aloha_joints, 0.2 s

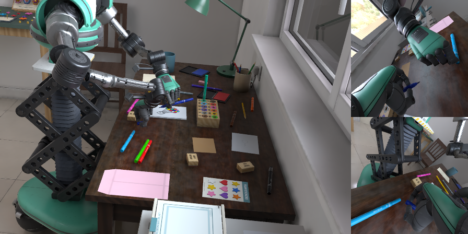R joints 56 70 -76 108 108 -68 -93, 335 -226 37, 0 0 -100, -47 88 0, 1, tips 18 36 106, 19 58 108, 6 45 63, -10 43 56, -22 41 51. L joints 43 17 -65 103 30 -56 7, 432 -130 77, 17 -9 -98, -47 87 -16, 0, tips 17 -35 106, 19 -55 107, 7 -45 63, -10 -43 56, -22 -42 51. Torso joints 259. Base. Camera 477 -1621 780, -1 90 -44, 100 5 8
[0.757, 0.301, -1.133, 1.789, 0.524, -0.984, 0.129, 0.00, 0.017, -0.035, 0.106, 0.019, -0.055, 0.107, 0.007, -0.045, 0.063, -0.010, -0.043, 0.056, -0.022, -0.042, 0.051, 0.970, 1.216, -1.331, 1.877, 1.888, -1.188, -1.620, 0.01, 0.018, 0.036, 0.106, 0.019, 0.058, 0.108, 0.006, 0.045, 0.063, -0.010, 0.043, 0.056, -0.022, 0.041, 0.051, 0.259, 0.000, 0.000, 0.000]

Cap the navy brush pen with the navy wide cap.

[0.787, 0.199, -1.176, 1.651, 0.532, -1.007, 0.147, 0.00, 0.020, -0.055, 0.095, 0.024, -0.036, 0.091, 0.007, -0.045, 0.063, -0.011, -0.043, 0.056, -0.022, -0.042, 0.051, 0.976, 1.211, -1.332, 1.863, 1.888, -1.218, -1.640, 0.00, 0.020, 0.044, 0.102, 0.020, 0.050, 0.103, 0.006, 0.045, 0.064, -0.010, 0.042, 0.056, -0.021, 0.041, 0.052, 0.259, 0.000, 0.000, 0.000]
